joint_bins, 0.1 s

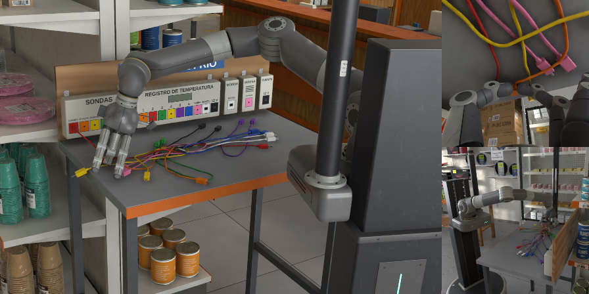R joints -18 71 68 78 -82 65 -106, 449 613 13, -1 31 -95, -100 7 4, 6, tips 0 -17 157, 30 125 156, 0 13 159, -30 126 156. Torso joints 727. Camera -1175 636 687, 91 -20 -36, -20 -98 4

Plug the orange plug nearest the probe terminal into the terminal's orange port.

128 127 128 128 129 129 128 0 128 128 128 128 128 128 128 128 128 128 128 128 128
